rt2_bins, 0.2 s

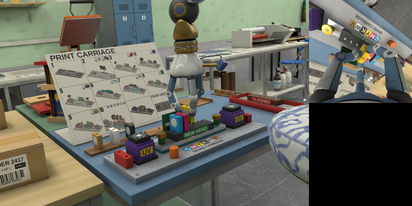R 396 191 88, 0 0 -100, 1 100 0, 22, tips 0 -4 144, 23 12 146, -23 12 146. Base. Camera -181 703 304, 80 -55 -24, -59 -81 -8

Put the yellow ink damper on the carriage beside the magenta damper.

0 128 128 126 134 127 130 243 128 128 128 128 128 128 128 128 128 128 128 128
